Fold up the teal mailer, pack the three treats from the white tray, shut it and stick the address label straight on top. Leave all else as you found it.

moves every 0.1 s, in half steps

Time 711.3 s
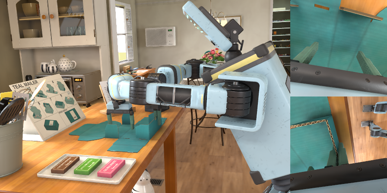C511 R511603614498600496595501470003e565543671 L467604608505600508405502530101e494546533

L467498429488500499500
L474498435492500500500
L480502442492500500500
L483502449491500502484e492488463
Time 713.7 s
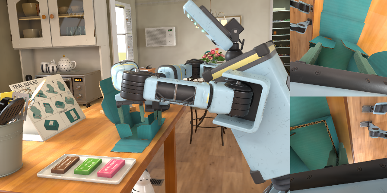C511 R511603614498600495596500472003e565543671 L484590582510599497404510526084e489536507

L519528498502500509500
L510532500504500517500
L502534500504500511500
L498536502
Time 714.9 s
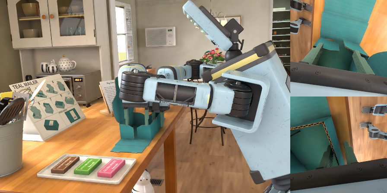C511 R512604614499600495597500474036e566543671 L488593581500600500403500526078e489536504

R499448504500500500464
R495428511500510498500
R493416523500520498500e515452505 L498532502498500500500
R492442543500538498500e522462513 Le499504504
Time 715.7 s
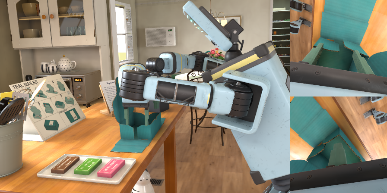C511 R510585630498600497572499431000e573533676 L488593581500600500403500526077e489535504

R489500569502560498500e523496517
R489498569502560498500e519496515
R489496569500560498500e516494512
R489500569501560496500e516494510
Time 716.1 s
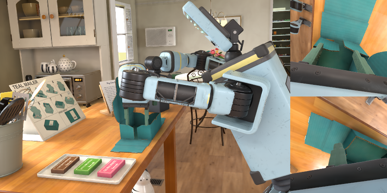C511 R508584645499600498534499406000e578532680 L488593581500600500403500526077e489535504

R490502572503560497500
R491508578502562498500
R493510585502558498500
R503536597502546498500
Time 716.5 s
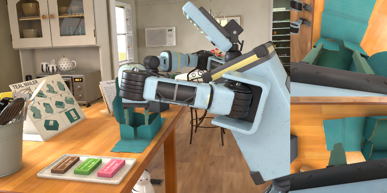C511 R508585662500600500489500401000e581533682 L488593581500600500403500526077e489535504

R508554600504530499500e526522522
R512554583504516499500
R509538553
R503522525
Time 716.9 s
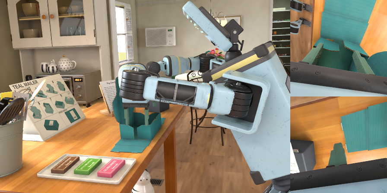C511 R510595678501600502474502403000e586538686 L488593581500600500403500526077e489535504

R498508510
hold
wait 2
R496504501
R493504503
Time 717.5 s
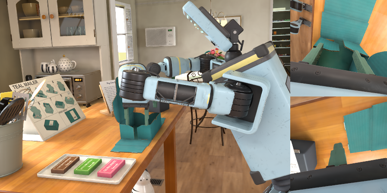C511 R511596679500600502474502403000e586538687 L488593581500600500403500526077e489535504

R491504502
R494504501
hold
hold
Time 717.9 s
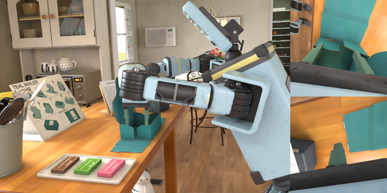C511 R510596679500600502475502403000e586538686 L488593581500600500403500526077e489535504

R496520499
R497538497500500498500
R495554495
R493560492
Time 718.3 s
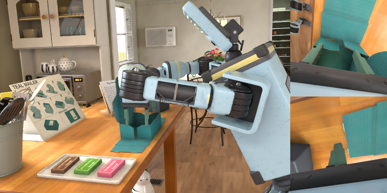C511 R510602679501600503475503403000e585541686 L488593581500600500403500526077e489535504

R494554488
R493538486e493508496
R491520484
R490510479
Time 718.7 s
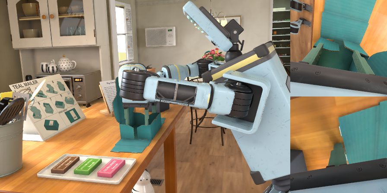C511 R509610676501600503474503404000e583544686 L488593581500600500403500526077e489535504

R492510482500498500500
hold
hold
R494502490
R494492490
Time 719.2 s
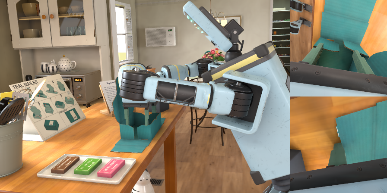C511 R509610675501600504474504403000e583544685 L488593581500600500403500526077e489535504

R494480488
R492468488
R492464482
R491462477
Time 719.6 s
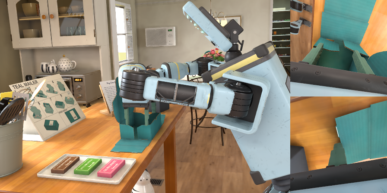C511 R509604674501600505474505403000e583541685 L488593581500600500403500526077e489535504

R490462471
R488468471
R493490492496498507500
R500514520497498516500e536504522
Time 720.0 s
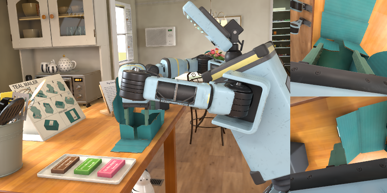C511 R508597671499600504475504403000e583539685 L488593581500600500403500526077e489535504

R503534533499500522500
R502544529500500527500
R498550518503500525500
R495544505504500519500
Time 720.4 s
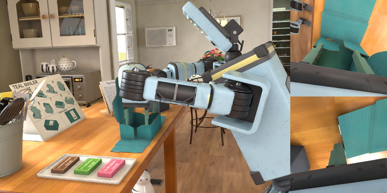C511 R509604676483598504475500403000e593543691 L488593581500600500403500526077e489535504

R493526492
R492506488499500504500
R492486488495500505500
R493472486488500506500
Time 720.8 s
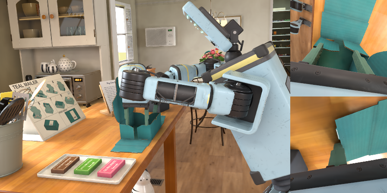C511 R508607675476597505475498403000e595545692 L488593581500600500403500526077e489535504

R492462480482500508500
R489462475475500511500e517492506
R490464473469500511500
R488466473466500513510
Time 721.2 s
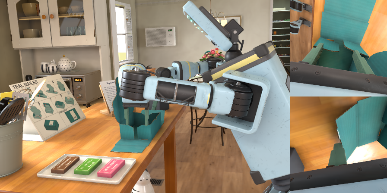C511 R507600671469595492475484405000e599543693 L488593581500600500403500526077e489535504

R488470471464500515500
R487474468464502515530
R487482466462502512500
R485488464462500512526
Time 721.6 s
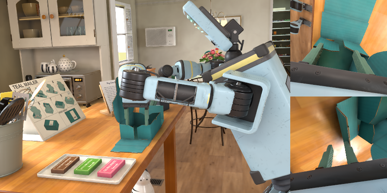C511 R505593664459584466477454414030e603547695 L488593581500600500403500526077e489535504

R484500462464502513500
R481510455466504513527
R478512442472506514500e504524501
R476508433482508515518
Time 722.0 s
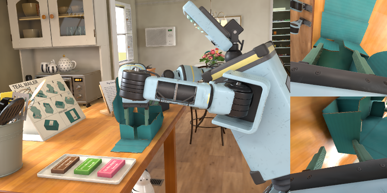C511 R502593654449569449481433428070e605554695 L488593581500600500403500526077e489535504

R474500431497510512500
R476494435511508507486
R478494442524506503500
R479500448533506499477
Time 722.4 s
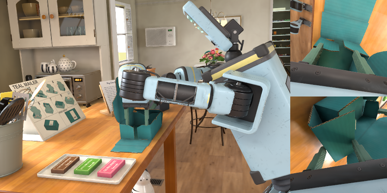C511 R497592640442569456481436425067e599550694 L488593581500600500403500526077e489535504

R482510461537506498500e446450476
R485520474538504496495
R489528485538504496500
R491532494536504496497
